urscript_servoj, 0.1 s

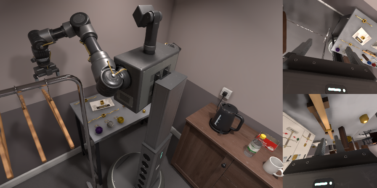R joints 55 68 -123 104 0 13 -146, 313 -324 85, 15 69 -71, -98 22 0, 30. L joints 118 -21 120 100 67 22 -167, 536 337 411, 0 0 -100, 0 -100 0, 110. Torso joints 902. Base. Camera -407 685 1038, 45 -66 -60, -77 -63 10
servoj([0.9602, 1.1917, -2.1478, 1.8090, -0.0055, 0.2209, -2.5495]) # right
rq_move(186) # right
servoj([2.0619, -0.3645, 2.0916, 1.7519, 1.1619, 0.3911, -2.9183]) # left
rq_move(0) # left
set_torso([0.902])
set_base([0.000, 0.000, 0.0000])

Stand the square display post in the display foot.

servoj([0.9569, 1.1746, -2.1521, 1.8037, 0.0048, 0.2100, -2.5443]) # right
set_base([0.000, 0.000, -0.0003])
